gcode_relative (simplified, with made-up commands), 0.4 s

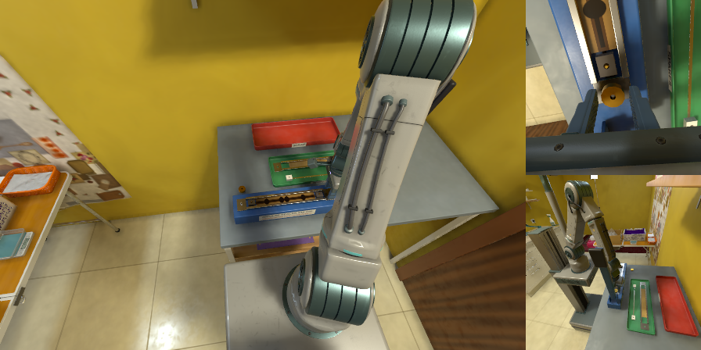R 379 -150 91, 0 0 -100, 99 -12 0, 36. Base. Head -8 54. Camera -4 140 760, 58 -8 -81, -14 -99 0

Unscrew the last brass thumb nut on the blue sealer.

G91 G1 X0.0 Y0.0 Z0.0 A0.1 B0.0 C-9.6 S11.9
